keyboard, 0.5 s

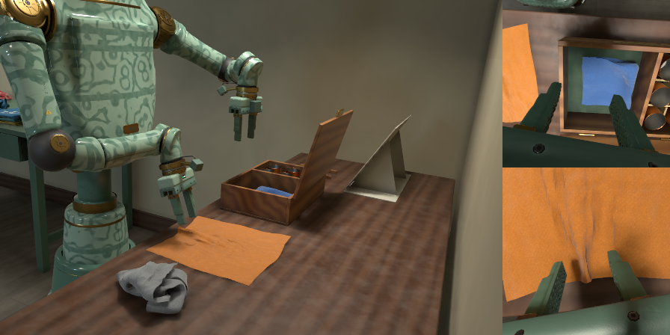R -142 455 1071, 30 94 -13, -35 -2 -94, 50. L -3 279 1322, 0 100 -1, 58 1 81, 58. Base. Camera 516, 2 28 96, 100 -7 0

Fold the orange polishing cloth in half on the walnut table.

R> d10 r29 s36 k1 q18 j4 L> f6 s31 e17 x3
